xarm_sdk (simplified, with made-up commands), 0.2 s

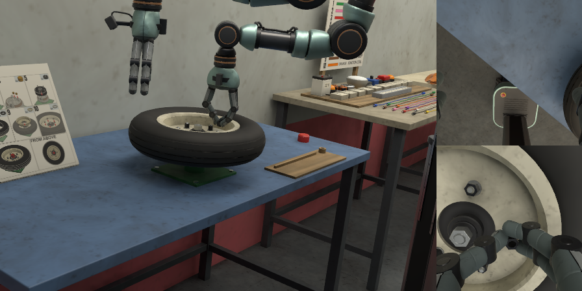R 459 -261 164, -1 0 -100, -95 32 1, 0, tips 0 -10 144, 12 2 144, -12 13 147. L 638 91 314, 0 0 -100, 0 -100 0, 126, tips 0 75 145, 12 -74 147, -12 -74 147. Base. Camera 506 1303 528, -3 -96 -27, -100 1 9
right.set_servo_cartesian([459.4, -260.7, 164.0, 179.7, -0.1, -108.9])
right.set_gripper_position(0)
right.move_thumb(0.0, -9.6, 144.4)
right.move_index(11.5, 1.6, 143.8)
right.move_middle(-11.5, 13.1, 146.5)
left.set_servo_cartesian([638.3, 91.0, 313.9, -179.9, 0.1, 0.1])
left.set_gripper_position(850)
left.move_thumb(0.0, 75.1, 145.4)
left.move_index(11.5, -74.1, 146.5)
left.move_middle(-11.5, -74.1, 146.5)
base.move(0.0, 0.0, 0.0)

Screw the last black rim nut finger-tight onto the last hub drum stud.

right.set_servo_cartesian([462.1, -258.9, 160.1, 180.1, 0.2, -107.2])
right.move_thumb(0.0, -4.2, 142.1)
right.move_index(11.5, 0.8, 143.5)
right.move_middle(-11.5, 2.6, 142.6)
left.set_servo_cartesian([637.8, 90.7, 314.2, -180.0, 0.2, 0.1])
base.move(0.0, 0.1, 0.0)
